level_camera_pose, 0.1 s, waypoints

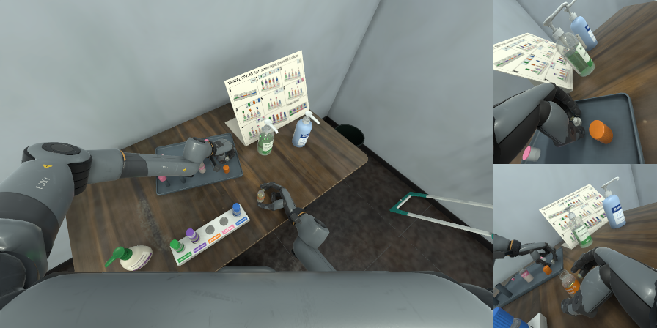R 63 688 301, -89 40 24, 26 -1 97, 54, tips 17 12 123, 27 82 125, 6 82 124, -13 40 66. L -87 703 488, 2 99 11, -64 10 -76, 21, tips 17 -28 123, 25 -65 125, 6 -65 125, -13 -40 66. Base. Head 0 57. Camera 727, 0 84 55, 100 0 0
R516672325411540524526499597054t500500500i500500500m500500500r500500500 L478676372502599511436510424021t500500500i500500500m500500500r500500500 B500500500 E500500

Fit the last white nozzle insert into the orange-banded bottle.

R516672325411540524525499597054 L478676372502599511435510425010t500495500i499507499m500506499 E496497
